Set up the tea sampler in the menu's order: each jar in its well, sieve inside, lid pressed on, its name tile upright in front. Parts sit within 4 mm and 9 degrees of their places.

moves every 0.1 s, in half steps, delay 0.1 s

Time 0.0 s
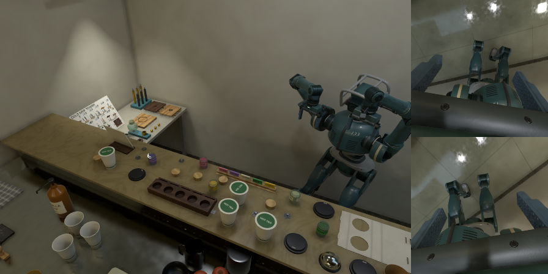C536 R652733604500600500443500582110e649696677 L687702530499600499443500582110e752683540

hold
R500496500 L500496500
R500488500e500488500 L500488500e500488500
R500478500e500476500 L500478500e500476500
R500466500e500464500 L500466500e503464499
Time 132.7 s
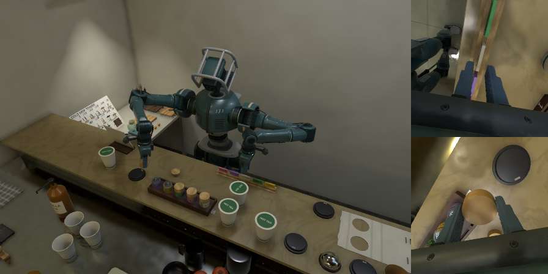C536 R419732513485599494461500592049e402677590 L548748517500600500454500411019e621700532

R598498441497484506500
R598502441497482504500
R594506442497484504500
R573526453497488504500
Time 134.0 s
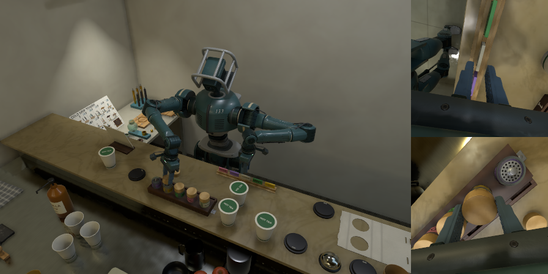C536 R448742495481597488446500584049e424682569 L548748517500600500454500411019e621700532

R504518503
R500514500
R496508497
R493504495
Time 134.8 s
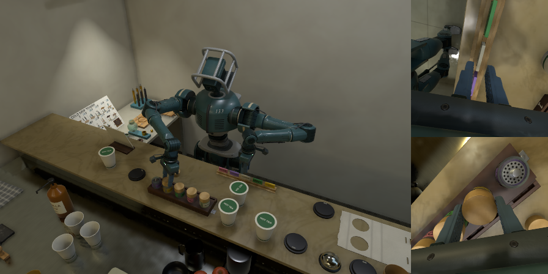C536 R447746495481597488446500584049e423683568 L548748517500600500454500411019e621700532

R500508500515500477500
R503510501515500477500
hold
R500504500504500495500
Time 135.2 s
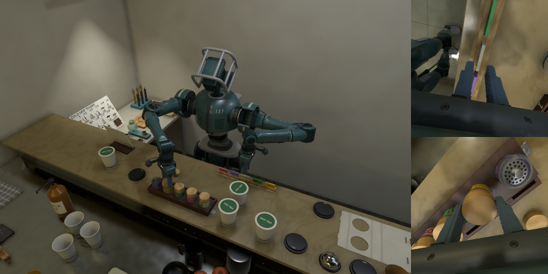C536 R447747495496600497446500584049e423688567 L548748517500600500454500411019e621700532

R500500500500500500500
hold
hold
R500502500503500496500
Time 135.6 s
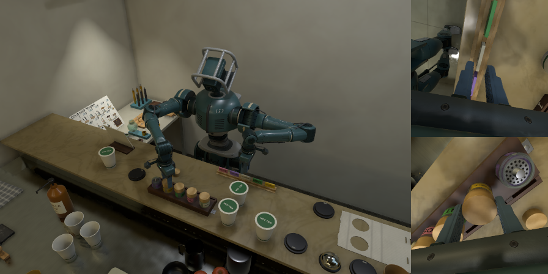C536 R447748495498600498446500584049e423689567 L548748517500600500454500411019e621700532

R500506500503500494500
R501514502
R500520500501500497500
R500526500502500499500
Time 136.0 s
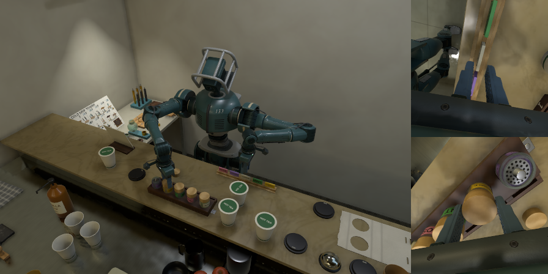C536 R447748495500600499446501584049e422690567 L548748517500600500454500411019e621700532

R500530500
R500530500
R500532500
hold
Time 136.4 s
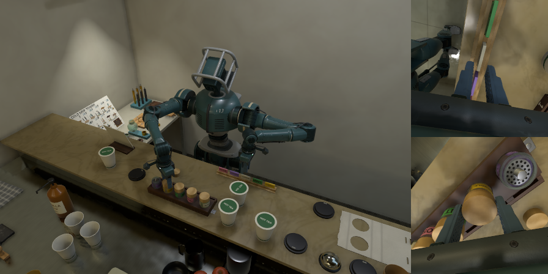C536 R447749495501600499446501584049e423691566 L548748518499600500454500411019e621700532

hold
hold
R501518502
R501510502
R500504500
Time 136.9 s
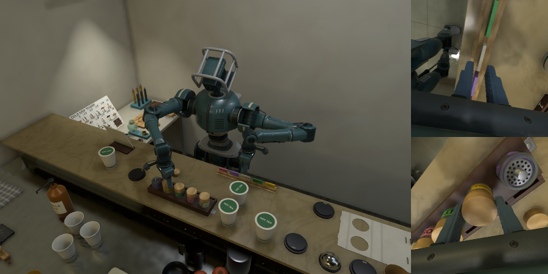C536 R447749495501600499446501584049e422691566 L548748518500600500454500411019e621700532

R501500502503500501510
R501500502503500501508
R500498500500500500500
hold
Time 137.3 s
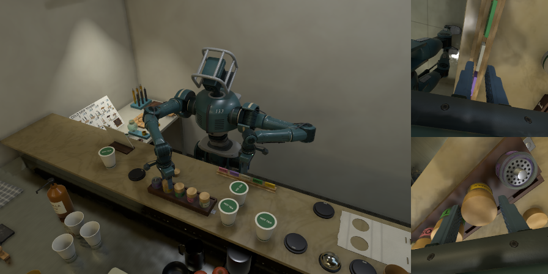C536 R448749495500600501446500584059e423691566 L548748517500600500454500411019e621700532

hold
hold
R500496500
R501476502
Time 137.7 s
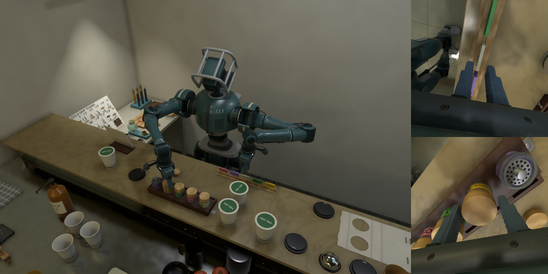C536 R448749495501600500446500584057e423691566 L548748517500600500454500411019e621700532

R502456508e500470509
R506450537
R510460571
R514484596
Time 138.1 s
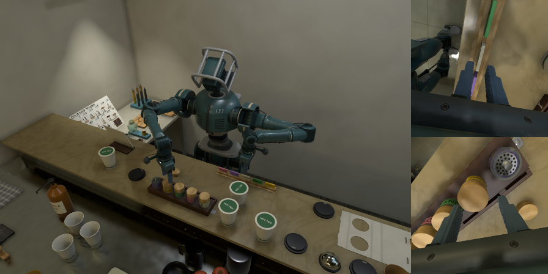C536 R448741500500600500446500584057e421685569 L548748517500600500454500411019e621700532

R514510605500500500510
R516528609
R517534606501500502500e450490555
R514548587e464500539
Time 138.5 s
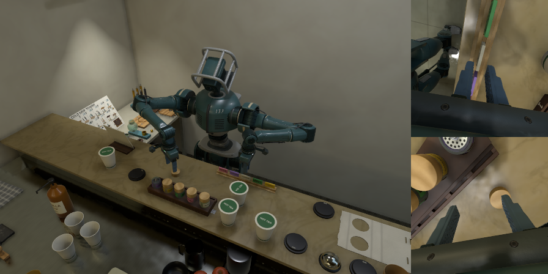C536 R451743522500600500446501584067e408681581 L548748517500600500454500411019e621700532

R510560562e475512522
R506558533
R502542512
R502522504
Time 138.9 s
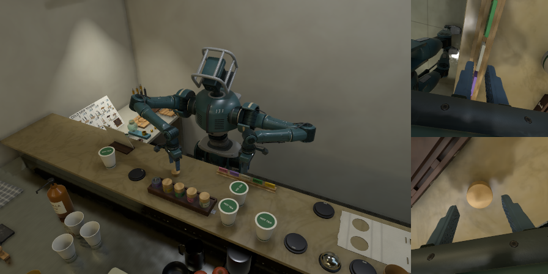C536 R453753533500600500446500584067e402682586 L547748517500600500454500411019e621700532

R501508502
hold
hold
R501514497
R501530497
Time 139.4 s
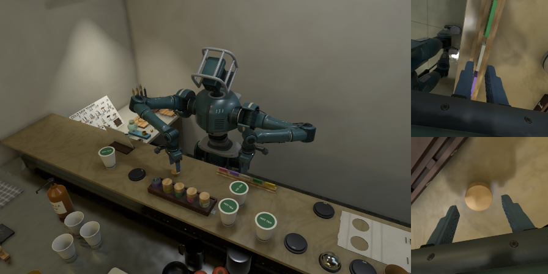C536 R453755533500600500446500584067e402683586 L548748517500600500454500411019e621700532

R502544499
R500546500
R500538500
R500526500
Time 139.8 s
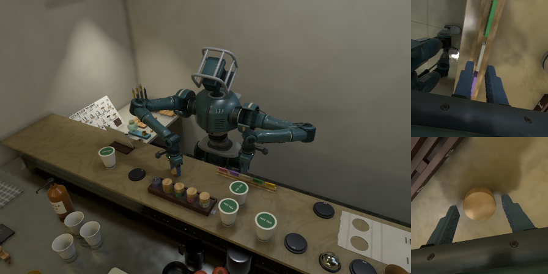C536 R453764533500600500446500584067e402687584 L548748517500600500454500411019e621700532

R500512500
hold
hold
R500500500500500500474
hold
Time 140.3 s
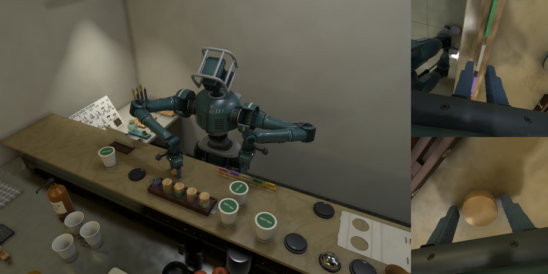C536 R453766533500600500446500584067e402689583 L548748517500600500454500411019e621700532

hold
hold
hold
hold
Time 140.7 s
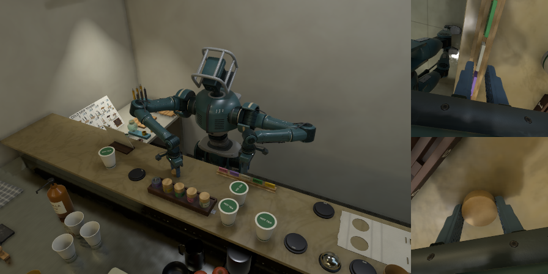C536 R453766533500600500446500584048e402689583 L548748517500600500454500411019e621700532

hold
R500500500500500500490
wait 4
R499476498
R495450494498500501500
R484424477496500505500e506460511
R470412459495500507500e514454506
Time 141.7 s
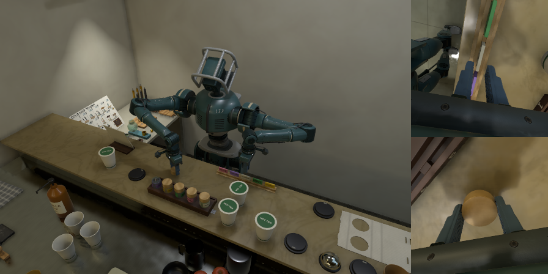C536 R453760532500600499446500584048e402687584 L548748517500600500454500411019e621700532

R456416437493500513500
R445428425491500514500
R440436418490500516500
R440444418490500516500
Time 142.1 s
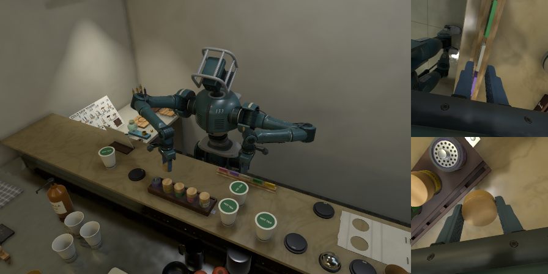C536 R443743518491599494446500584048e405679584 L548748517500600500454500411019e621700532

R447468424489500514500
R454498436490500512500
R472524463495500507500
R488532486
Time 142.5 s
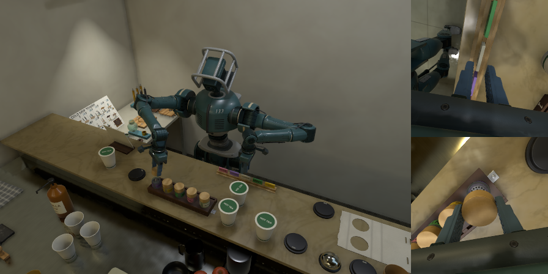C536 R433738504482598488446500584048e410679579 L548748517500600500454500411019e621700532

R498522496
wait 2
R501500502
R501502502
R502510504
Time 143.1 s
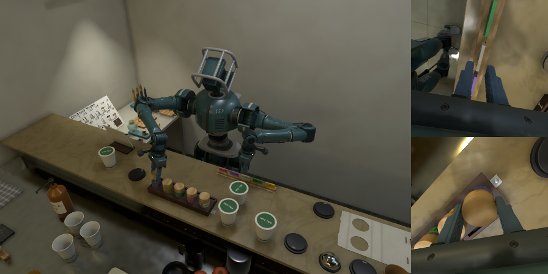C536 R432742503481597488446500584048e411681578 L548748517500600500454500411019e621700532

R503520505
R503520505
R501514502
R496508497
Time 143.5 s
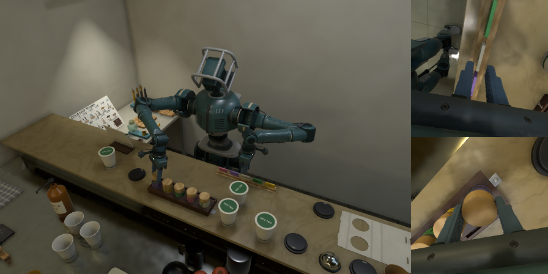C536 R433745504481597488446500584048e410682578 L548748517500600500454500411019e621700532

R493504495
R493502495
R496502497
R497504499505500493500
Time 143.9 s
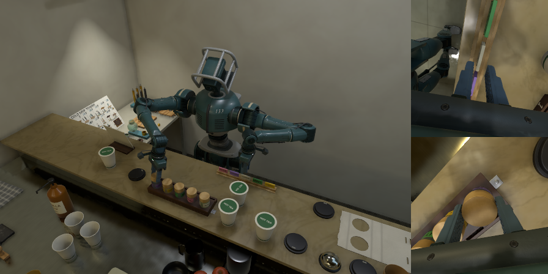C536 R432746503482598488446500584048e410683578 L548748517500600500454500411019e621700532

R500508500511500483500
R500510500515500477500
R501508502513500477500
R501506502509500486500
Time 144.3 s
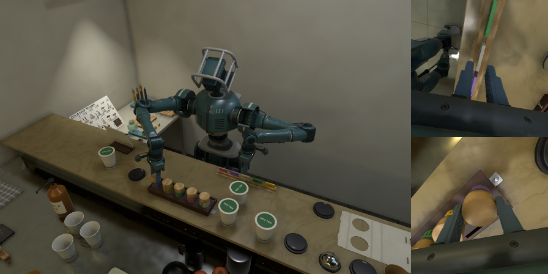C536 R432747503491599494446500584048e410686577 L548748517500600500454500411019e621700532

R501502502503500494500
hold
hold
R500502500503500496500
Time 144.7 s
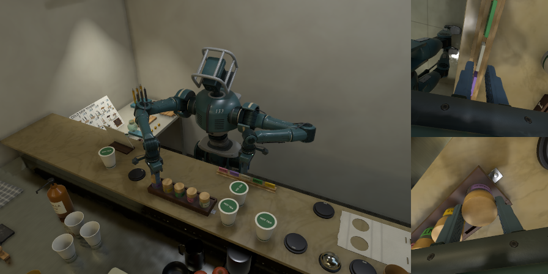C536 R432748503498600498446501584048e409688576 L548748517500600500454500411019e621700532

R502506499504500495500
R502514499
R502520499501500497500e503502496
R501526502e499504498
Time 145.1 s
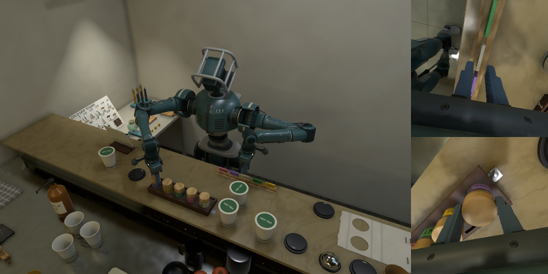C536 R432749503500600500446500584048e410689575 L548748517500600500454500411019e621700532

R500532500502500499500e499510498
Re498516496
R501532502
R501532502
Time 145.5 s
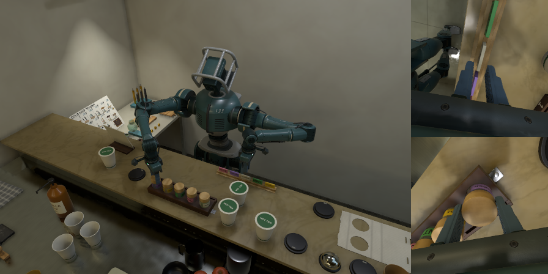C536 R432749503500600499446501584048e410689575 L548748518499600500454500411019e621700532

hold
hold
R501522502 L498516496
R501512502 L497532495
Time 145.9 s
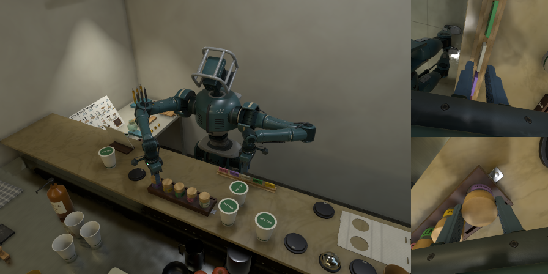C536 R432749503501600499446501584048e410689576 L548748518499600500454500411019e621700532

R501506502 L500544496
R501502502502500499510 L499546498
R501500502502500499509 L500538500
L500526500
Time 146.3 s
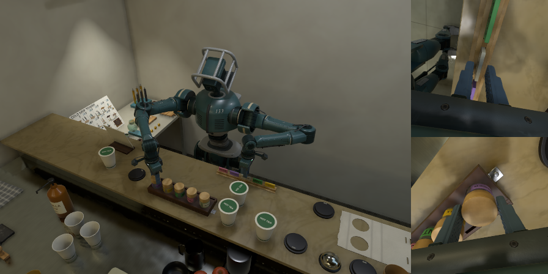C536 R432749503501600500446501584056e410689576 L548757517500600500454500411019e622702532

L500512500
L500504500
hold
L500500500500500500481
hold
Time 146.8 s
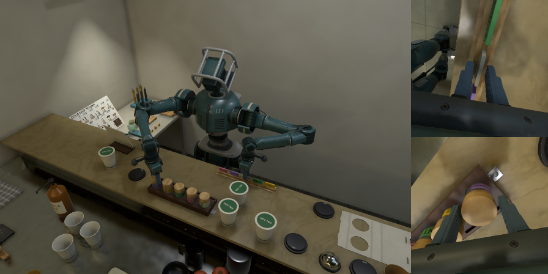C536 R432749503501600500446500584057e410689575 L548760517500600500454500411019e622702532

hold
hold
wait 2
R500498500
R500484500
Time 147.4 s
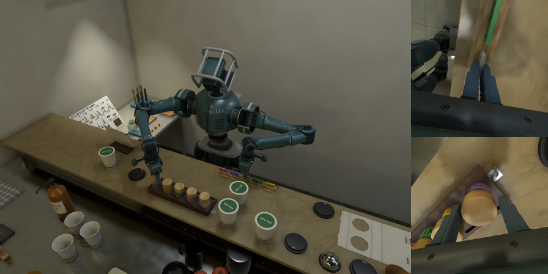C536 R432749503501600500446500584057e410689575 L548760517500600500454500411005e622702532

R500464500
R500448500
R501444502
R500452500
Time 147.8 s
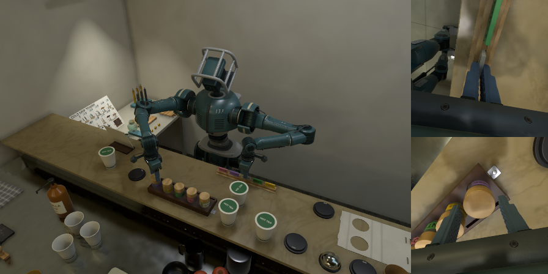C536 R432743503501600500446500584057e411686576 L548760517500600500454500411005e622702532

R500468500
R500486500
R500496500
R500500500
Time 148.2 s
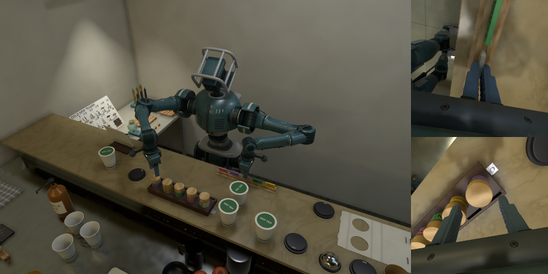C536 R432735503501600500446500584057e412683576 L548760517500600500454500411005e622702532

hold
R500498500500500500462 L500496500
R501482502500502500500 L500476500
R502466504500508500500 L496452497
R503468505500520500500 L482428487
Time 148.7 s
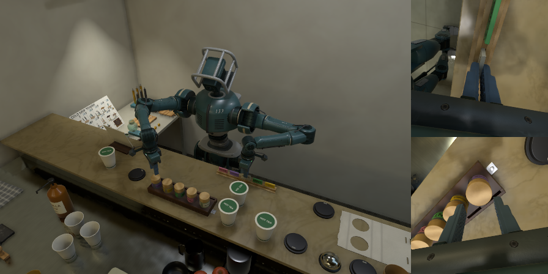C536 R432733503501600500447500585040e412683576 L547756517500600500454500411005e622702532

R505484509500530500500 L464420474e459450465
R505494509500536500500 L437438456e435436448
R505496509500536500500 L419464443
R507496510501536502500 L408486435
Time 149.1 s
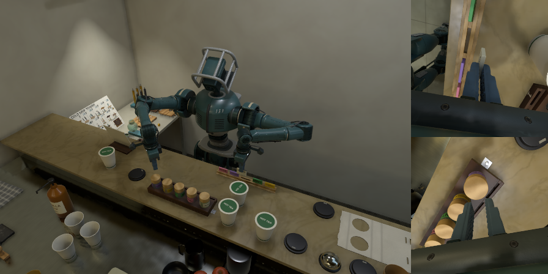C536 R433729505501600500466500594019e412680578 L538743510500600500454500411005e614693526

R507496510501536502500e499484512 L405494434500500500500
R506496511500536500500 L405498434
R506494511500536500500 L405498434
R506494512500536500500 L404500432e398486465
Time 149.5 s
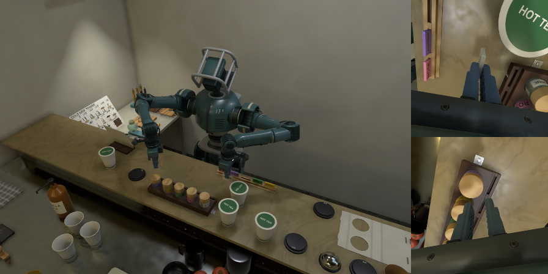C536 R434729507501600500492500600019e412677579 L519741497500600501454501411005e594685514

R506496511500536500500 L408504435e398488472
R506496511500536500500 L422524446
R506494511500536500500 L443546460
R508494512500538500500 L470552477
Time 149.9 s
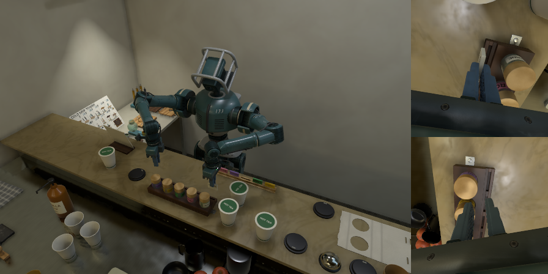C536 R435728510501600500518500598019e411675581 L501743485500600501454501411005e574683508

R507498510500536500500 L490540489
R506508511501532502500 L499522498498500501500
R505518509501526502500
R502526504500516500500
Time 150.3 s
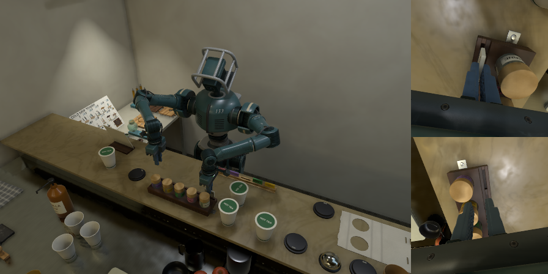C536 R437728512500600500542500591019e410674583 L498750483500600500454500411005e570687506

R500528500
R500520500
hold
hold
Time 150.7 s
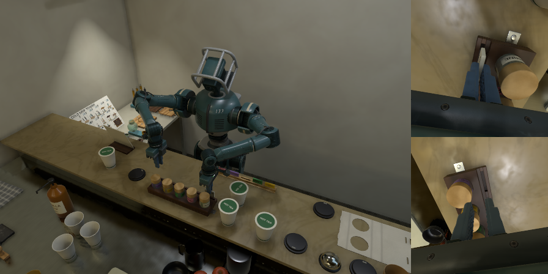C536 R437733512500600500546500589019e409675583 L498750483500600500454500411005e570687506

hold
L499514498
L499526498
L499530498
L500526500
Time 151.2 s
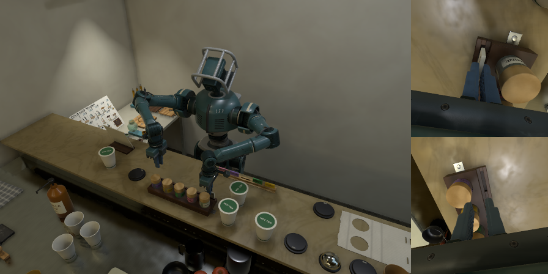C536 R437733512500600500546500589019e409675583 L498753483500600500454500411005e569688506

L503522501
L502520499
L499512498
hold
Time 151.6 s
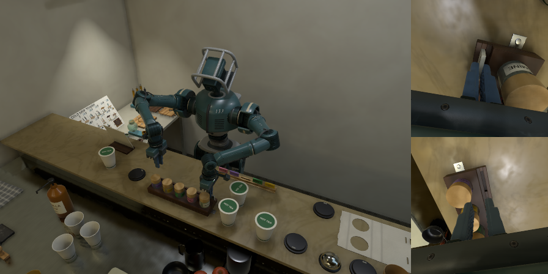C536 R437733512500600500546500589019e409675583 L498758483500600500454500411005e569690505

hold
hold
L500502500500500500510
L500502500500500500508
hold
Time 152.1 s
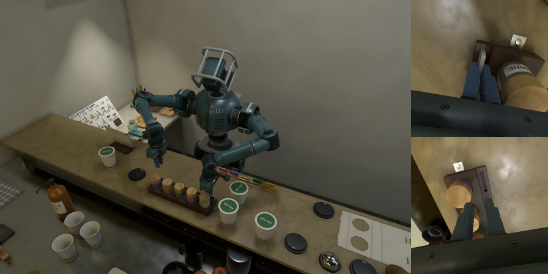C536 R437733512500600500546500589019e409675583 L498758483500600500454500411005e569690505

L500500500
hold
hold
L500486500
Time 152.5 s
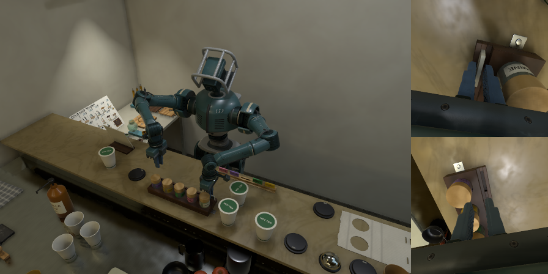C536 R437733512500600500546500589019e409675583 L498758483500600500454500411013e569690505

L500462500
R511500503 L508434498
R534502509 L524410494
R565504516e518482495 L551408490500500500506e543462518
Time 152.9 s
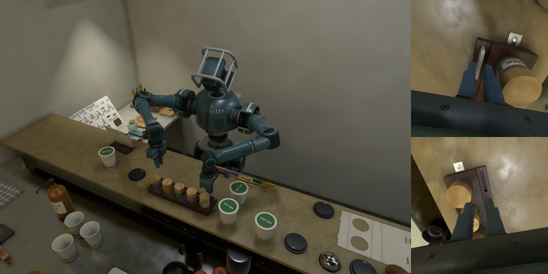C536 R437733512501600500546500589019e409675583 L499751483500600500454500411013e570688506

R592506522 L578424485e564472523
R608506525 L599452483e580492524
R615508526 L611474479e585506526
R613508527500502500500 L614488477
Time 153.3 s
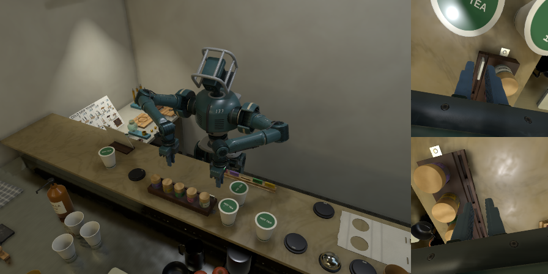C536 R455734517500600500546500589019e414672580 L513735480500600500454500411019e583682510

R613508527 L616492476
R613506527 L617494478
R613508527500500500500 L615494479
R613508527 L604506480
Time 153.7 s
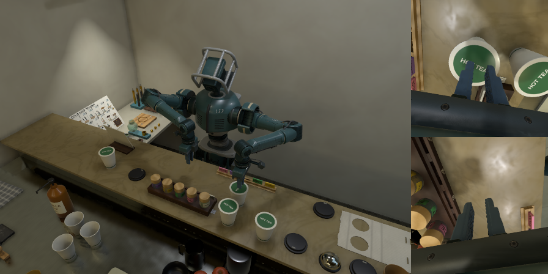C536 R478736523500600500546500589019e425669575 L537733475500600500454500411019e600687517

R613508527 L586530483
R613508527 L557546489
R611508528 L527544495e517512511
R600520525 L506530499
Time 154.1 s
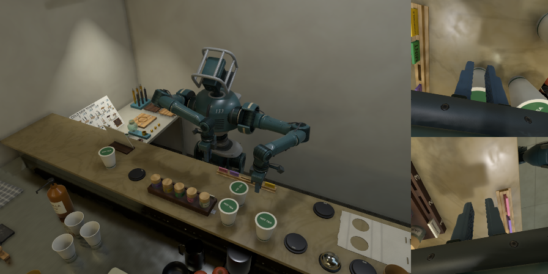C536 R502737529500600500546500589019e440667569 L556738472500600500454500411019e611693522

R580542520e568508483 L498514501500498500500
R551552512e549514486
R523548506498500501500e523516488 L499500498
R505532502e507514492
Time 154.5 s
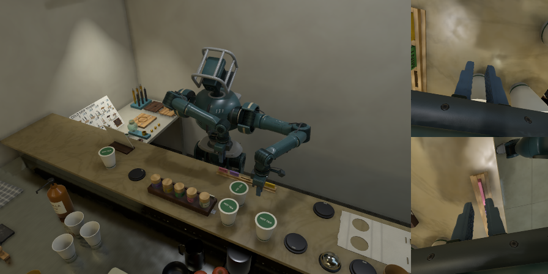C536 R519745533500600500547500589019e454669566 L556742472500600500455500411019e611693523

hold
R499502498
hold
hold
